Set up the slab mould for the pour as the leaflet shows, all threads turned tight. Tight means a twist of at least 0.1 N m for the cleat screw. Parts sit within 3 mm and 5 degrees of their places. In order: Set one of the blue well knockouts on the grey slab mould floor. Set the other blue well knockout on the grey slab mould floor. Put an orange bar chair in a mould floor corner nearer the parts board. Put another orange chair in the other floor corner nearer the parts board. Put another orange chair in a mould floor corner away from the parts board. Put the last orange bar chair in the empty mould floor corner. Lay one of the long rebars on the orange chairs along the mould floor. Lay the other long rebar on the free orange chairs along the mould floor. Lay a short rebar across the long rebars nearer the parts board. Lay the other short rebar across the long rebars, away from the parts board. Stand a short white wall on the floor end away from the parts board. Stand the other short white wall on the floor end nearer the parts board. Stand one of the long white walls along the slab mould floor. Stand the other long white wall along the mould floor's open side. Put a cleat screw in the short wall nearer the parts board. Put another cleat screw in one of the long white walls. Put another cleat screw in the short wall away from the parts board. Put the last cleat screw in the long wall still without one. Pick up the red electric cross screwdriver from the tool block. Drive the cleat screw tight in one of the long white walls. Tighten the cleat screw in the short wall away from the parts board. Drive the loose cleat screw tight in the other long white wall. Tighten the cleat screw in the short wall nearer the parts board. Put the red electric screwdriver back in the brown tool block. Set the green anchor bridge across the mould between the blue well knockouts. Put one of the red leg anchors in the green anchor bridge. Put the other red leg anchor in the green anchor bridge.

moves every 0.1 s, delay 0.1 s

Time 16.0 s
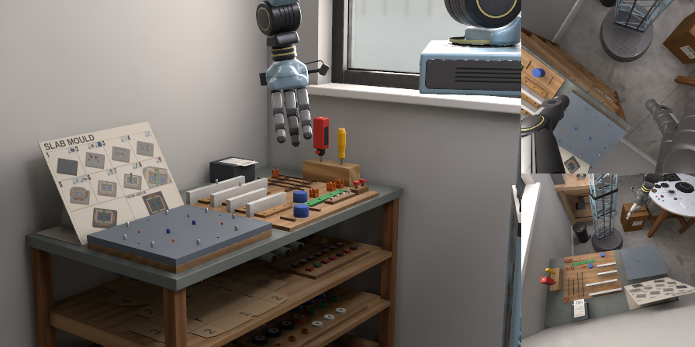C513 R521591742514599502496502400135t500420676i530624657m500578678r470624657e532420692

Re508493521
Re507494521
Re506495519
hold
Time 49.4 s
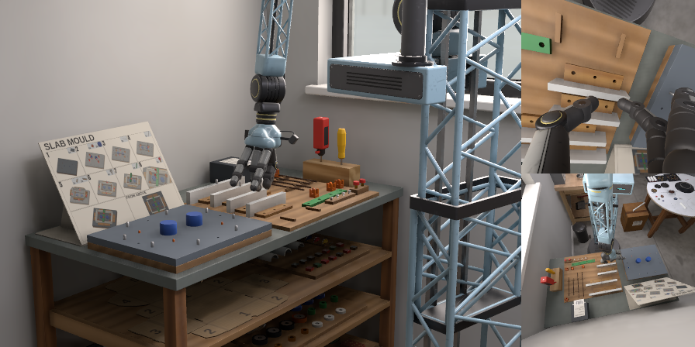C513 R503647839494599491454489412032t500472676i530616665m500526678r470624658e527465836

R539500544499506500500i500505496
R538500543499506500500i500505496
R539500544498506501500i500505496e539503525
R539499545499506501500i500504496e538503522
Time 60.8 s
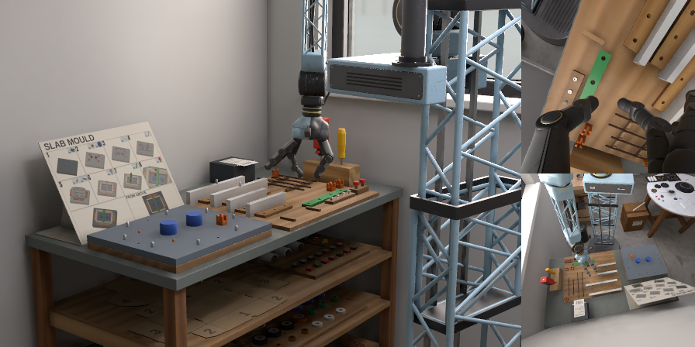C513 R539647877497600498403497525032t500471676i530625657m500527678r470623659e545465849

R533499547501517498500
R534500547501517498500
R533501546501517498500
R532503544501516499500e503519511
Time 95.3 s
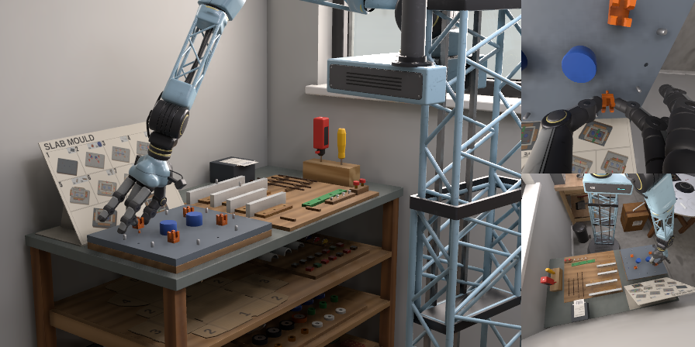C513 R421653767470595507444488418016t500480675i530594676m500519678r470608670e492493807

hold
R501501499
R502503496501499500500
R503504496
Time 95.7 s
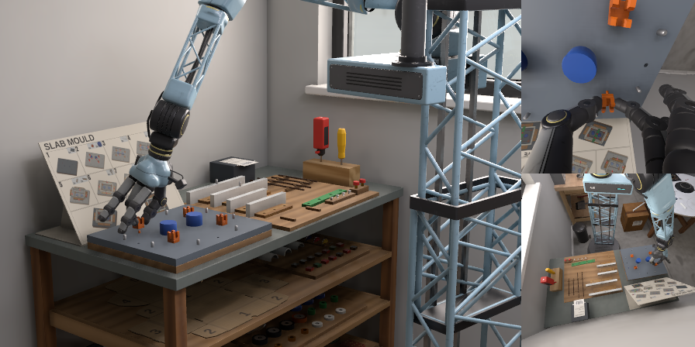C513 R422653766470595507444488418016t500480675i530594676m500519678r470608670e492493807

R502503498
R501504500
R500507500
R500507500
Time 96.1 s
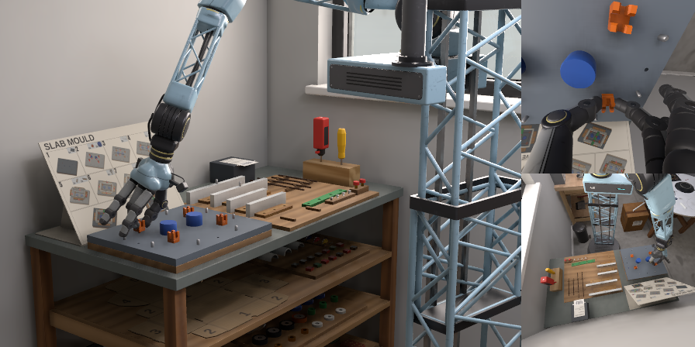C513 R423655766470595507445489418016t500480675i530594676m500519678r470608670e492494806

hold
hold
hold
Rt500516494m500476490
Rt500508497m500488496
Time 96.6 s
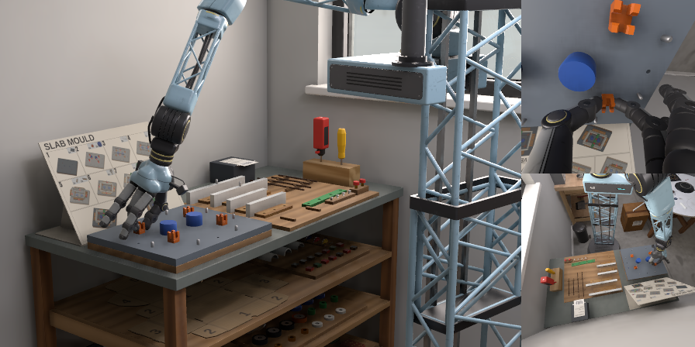C513 R422656766470595508445489417016t500480675i530594676m500519678r470608670e491496806

Rt500499500m500499500
Rm500501500
R500501500
Rt500499500
Rt500498500i500502499m500501500r500501499
Rt500495500m500503500
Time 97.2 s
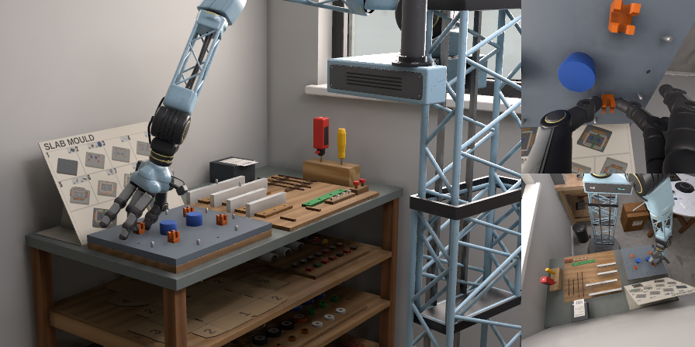C513 R422657766470595508445489417020t500478676i530594676m500521678r470608670e491496806

Rm500504500
Rt500497500i500508497m500503500r500507496
Ri500514492r500506496
Ri500517490r500512491
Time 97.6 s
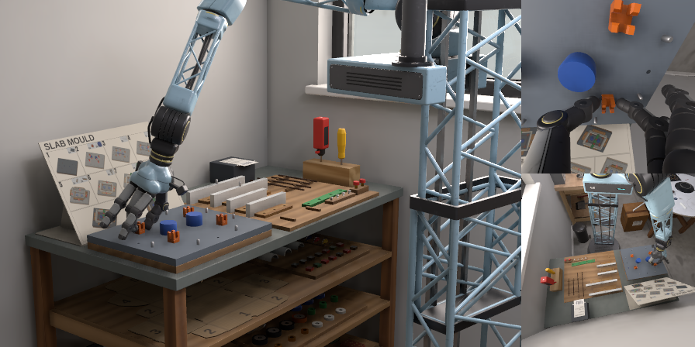C513 R422657766470595508445489417028t500473676i530600674m500525678r470608670e491496806

Ri500516489r500510493
Ri500512492r500510492
Ri500509494r500508493
Ri500506495
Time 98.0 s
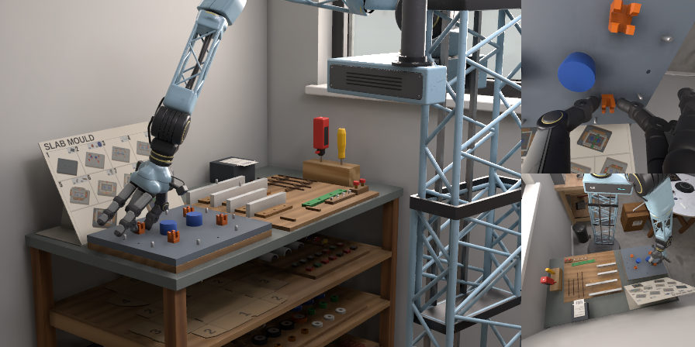C513 R422657766470595508445489417028t500473676i530618662m500525678r470619662e491496806

R501491501i500504496
R502478503i500502498r500505496
R509473513t500504500m500496500
R519480528500500498500t500505500m500495500
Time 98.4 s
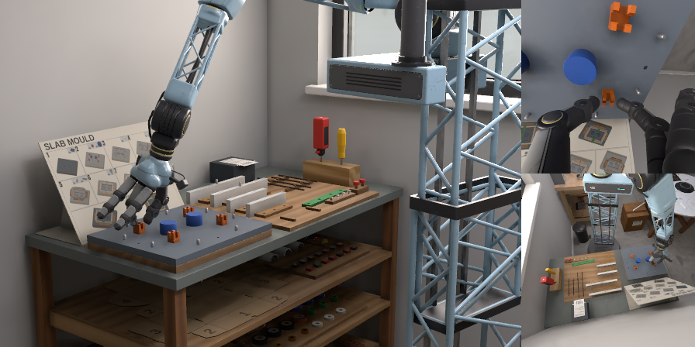C513 R423651766469595508445489417028t500473676i530620661m500525678r470622659e492492806

R527490541499501497500m500495500e521481527
R530496546499501497500t500505500m500495500e523486531
R533499548499500496500t500501500m500498500
R533500548499500496500t500508497i500501499m500487495r500497502
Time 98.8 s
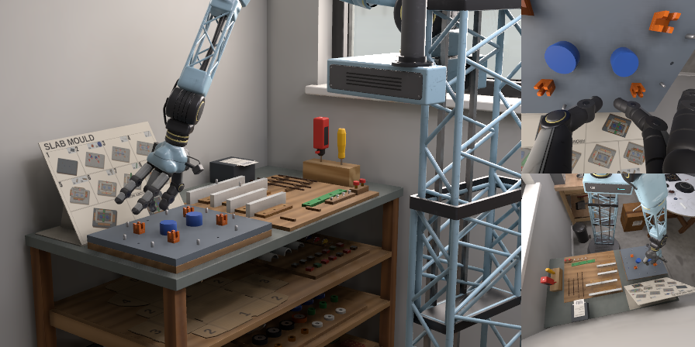C513 R434647782473596507444490418017t500479676i530622659m500519678r470625657e500484816

R532500549499501497500t500501500i500503497m500498500r500500499
R533500548499501497500t500504499i500502498m500494498r500499500
R533499549499500496500t500510496i500499500m500486494r500496504
R533499548499500496500t500499501i500503497m500501501r500502499e521488518
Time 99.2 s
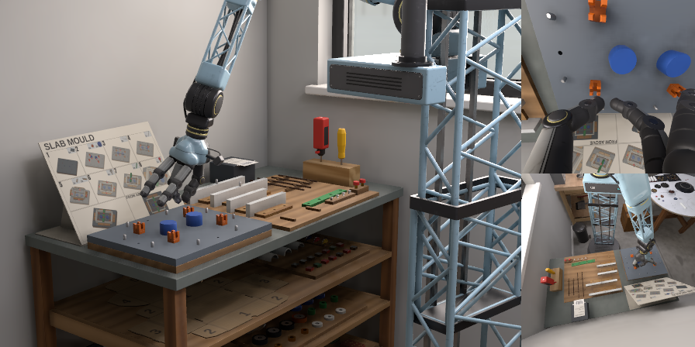C513 R447647802477597505443491418007t500482675i530621660m500512676r470623658e510479826

R533500548500501496500t500497502i500505496m500507503e521490518
R533500549500501496500i500508493e521490517
R532500548i500505496r500501499e521492517
R533500548499500497500e525495521
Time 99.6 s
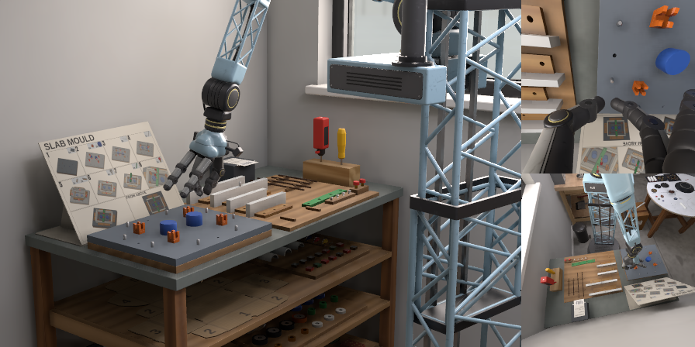C513 R461647822482598505442493419010t500482676i530624657m500515678r470625657e518474834

R534500549499501496500e531499527
R533499549499501496500e538504533
R532499549500501496500e543507536
R532500549500500497500
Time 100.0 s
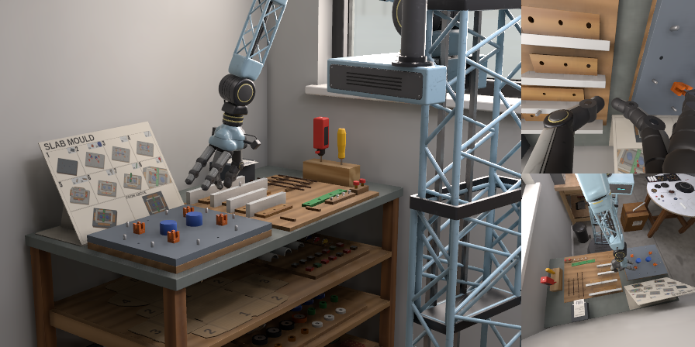C513 R475647842486599503441495419011t500482676i530624657m500516678r470625657e531473844

R533500548499500497500
R534500549499501497500
R533499549499501497500e547511527
R533499549500501497500e546513524
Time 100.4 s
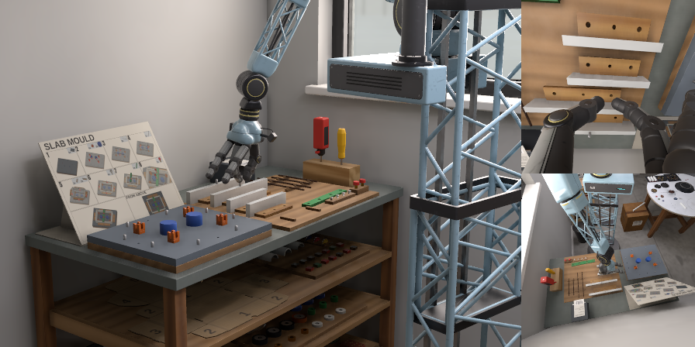C513 R488647861491600502440496420011t500481676i530624657m500516678r470625657e550477858

R533500549500501497500
R533499549500500497500
R533499548499500496500
R532500548499501496500
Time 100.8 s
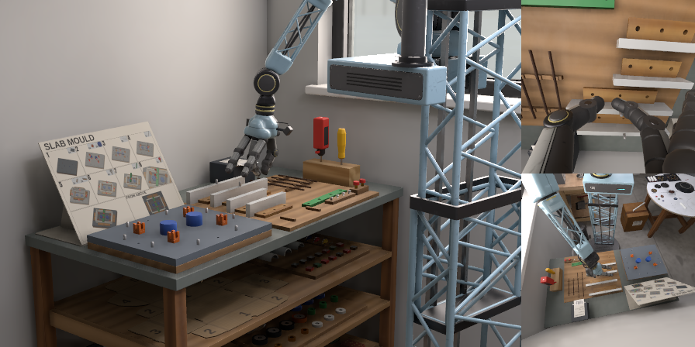C513 R502646881495600501440498420011t500481676i530624657m500516678r470625657e569482866

R532503547499501497500e533516512
R530505544500501498500e530518511
R526511536500500498500
R518516526
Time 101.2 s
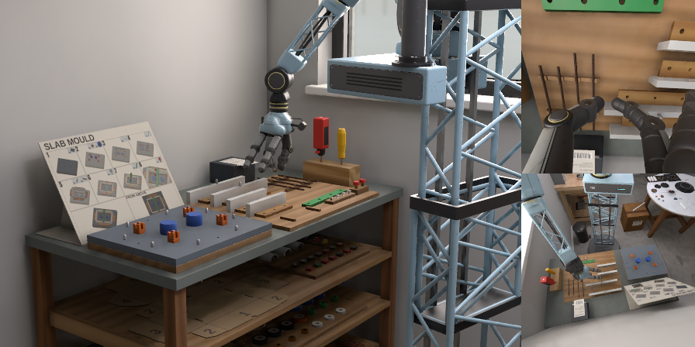C513 R516649901499600500439499420011t500481676i530624657m500516678r470625657e585491872

R509515514
R503507506
hold
R500499500
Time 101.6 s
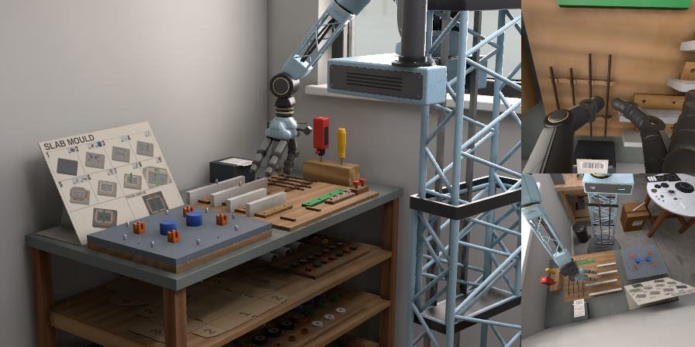C513 R518652905500600500440499420011t500481676i530624657m500516678r470625657e586495874

hold
R500506500
R499514500500501500500
R499521500
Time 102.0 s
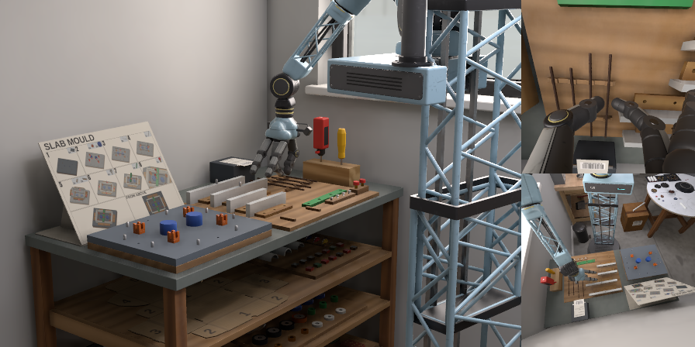C513 R518654905500600500440500420011t500481676i530624657m500516678r470625657e586495874

R499523500
R500522500
R499519500
R500513499
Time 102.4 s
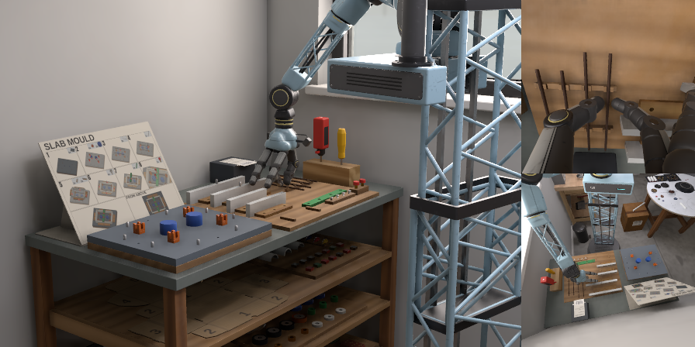C513 R518663905500600500439500421011t500481676i530624657m500516678r470625657e583502875

R500506499
hold
hold
Rt500503500m500497500
R500502500500500500500t500504500m500496500
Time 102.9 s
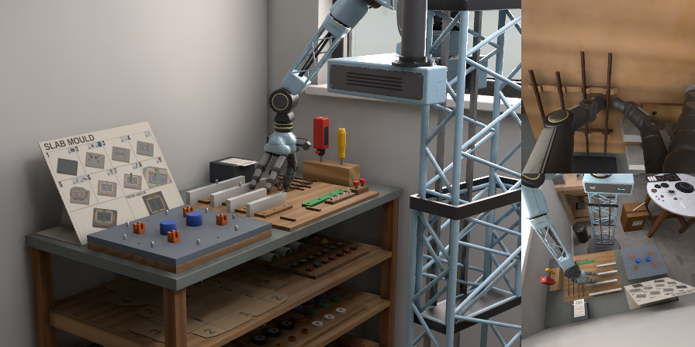C513 R518665905500600500439500421011t500482676i530624657m500516678r470625657e582504875

Rt500504500m500496500
R500502499t500505500m500495500
Rm500495500
Rt500505500m500501500
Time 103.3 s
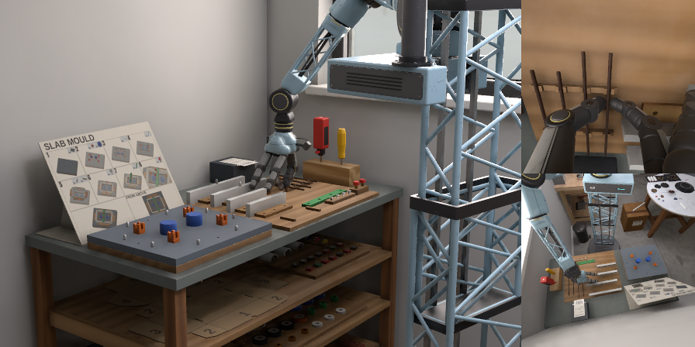C513 R518665905500600501439501421005t500485676i530624657m500512678r470625657e582504875

R500502499t500504498i500499501m500494497r500499501
Rt500510495i500496504m500484492r500494505e504503501
Rt500515493i500493506m500474487r500493506
Rt500515493i500491507m500475487r500492506
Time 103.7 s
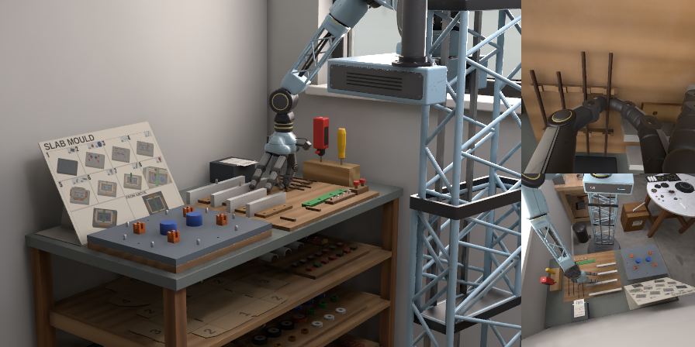C513 R518665905500600500439501421001t500487675i530624658m500511678r470623658e582504875

R500495499i500491507r500492506
R500487499i500494505r500492506
R500480500i500497502r500492505
R500478500r500492505
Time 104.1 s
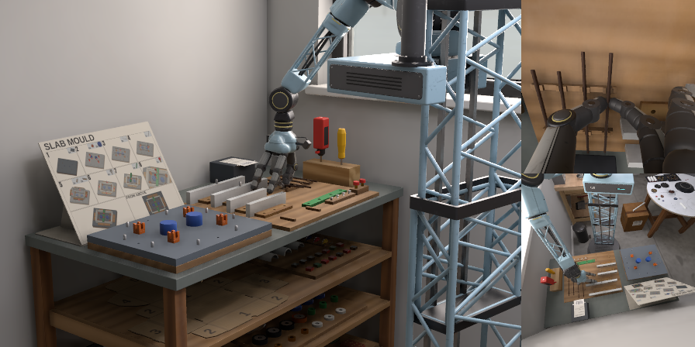C513 R518663905500600500439500421000t500487675i530610669m500510677r470613666e583502875

R500484500i500498501r500492505
R500492500i500497502r500492505
Ri500496502r500492505
hold
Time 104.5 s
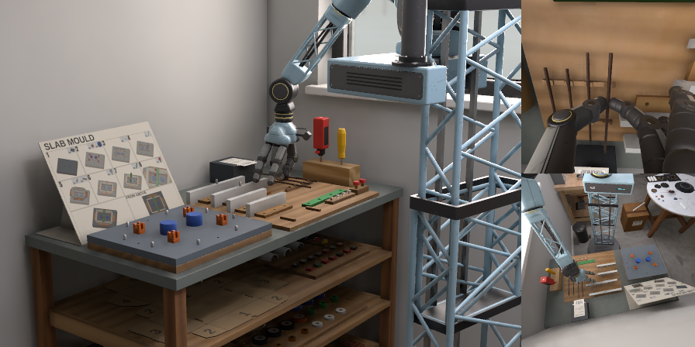C513 R518657905500600500439500421000t500487675i530607670m500510677r470604672e584497874

hold
R499492498500501500500i500496502r500499500
R497479496i500495502m500476488e504484497
R490473487500505500500e497476494
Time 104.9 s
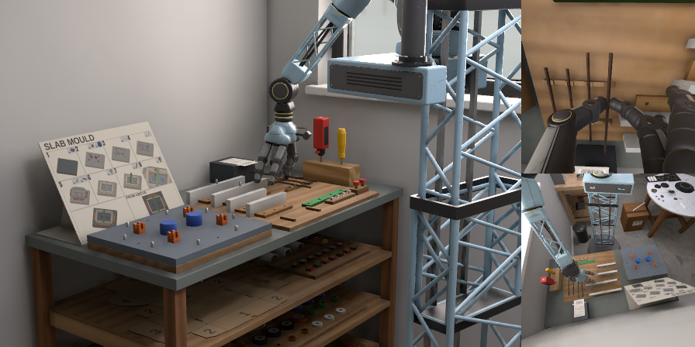C513 R518656905500600500439500421000t500487675i530603672m500510677r470598675e584497874

R482476474500510500500i500495502r500498501e484473491
R473486461500513500500i500495502r500497501e470475488
R468493454501515500500e459479485
R466498451500517500500
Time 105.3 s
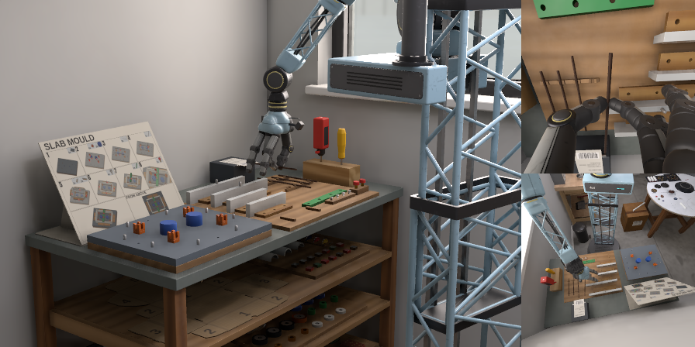C513 R511646896500600501430500429000t500487675i530597675m500510677r470596676e578486870

R466498451500517500500
R466499451500517500500
R466499451500517500500
R467499451500517500500
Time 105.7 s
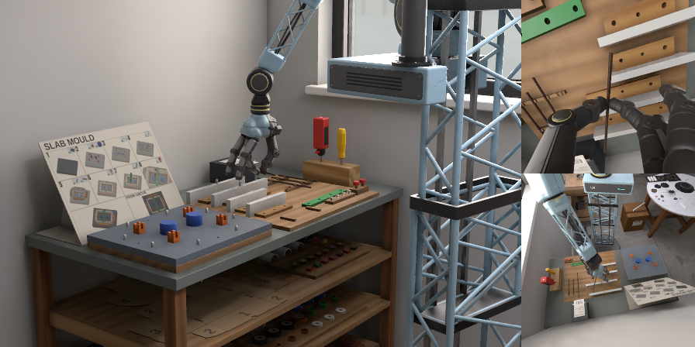C513 R496646873500600502413501451000t500487675i530595676m500510677r470595676e553478859

R467499451500517500500e453490471
R466498451500517500500e455492470
R466498451500517500500e456494468
R467499451500517500500e457494465
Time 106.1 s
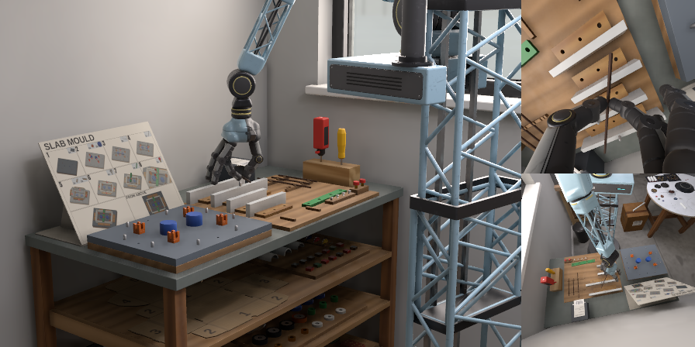C513 R484645856501600502404501471000t500487675i530595676m500510677r470595676e539474850

R468499451500517500500e458495463
R467498451501517500500e460495461
R466498452501516500500
R466498452501516500500
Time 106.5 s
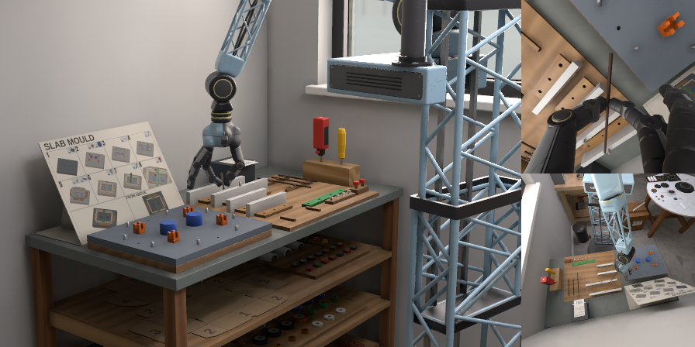C513 R470645836501600503400502495000t500487675i530595676m500510677r470595676e521472835

R467499452500517500500
R468499450500517500500
R468499451500517501500e472502461
R467498452501517501500e474503461
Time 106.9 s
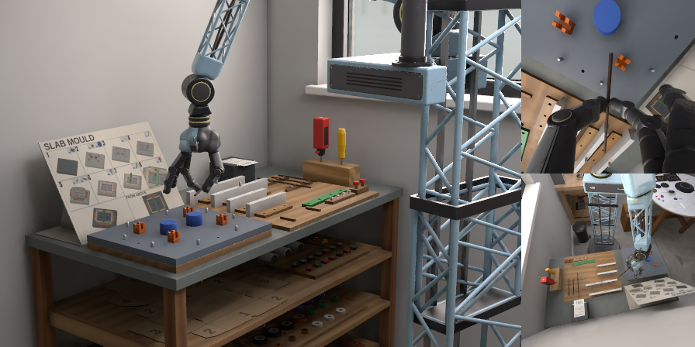C513 R455644814502600504402502522000t500487675i530595676m500510677r470595676e504472815

R467498452501517500500
R467498452500517500500
R467498451500517500500
R470503455501516501500
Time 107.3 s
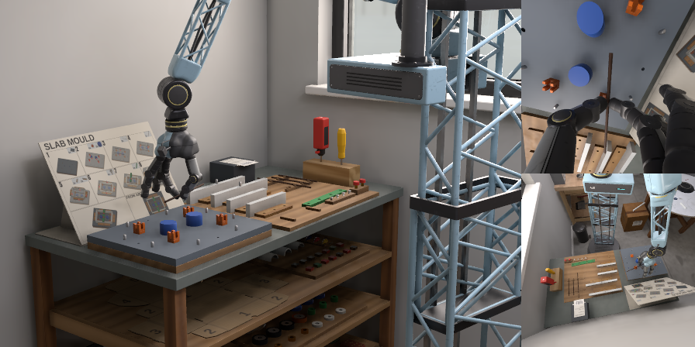C513 R443644797503600504410501543000t500487675i530595676m500510677r470595676e497474803

R473510460501514501500
R482519472500509500500
R490523486500505500500
R497519496
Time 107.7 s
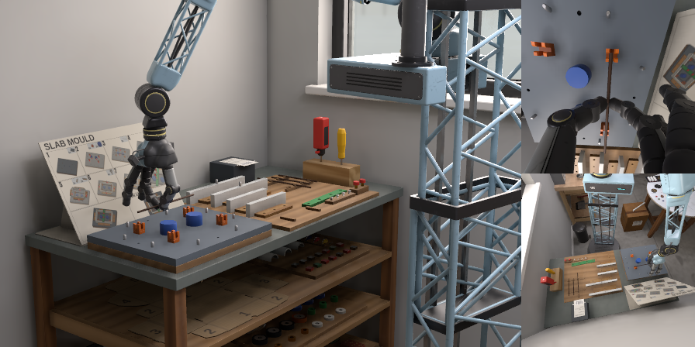C513 R431648781504600505420500560000t500487675i530595676m500510677r470595676e489480789

R500509499
hold
hold
R500499501
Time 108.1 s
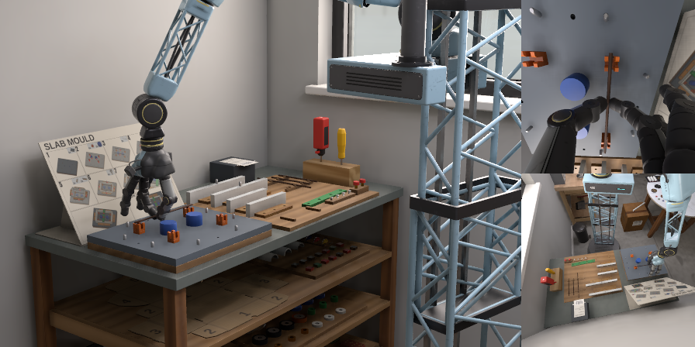C513 R431653780504600505421500561000t500487675i530595676m500510677r470595676e487485787

hold
hold
R500499501
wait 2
R500500500
R500503500
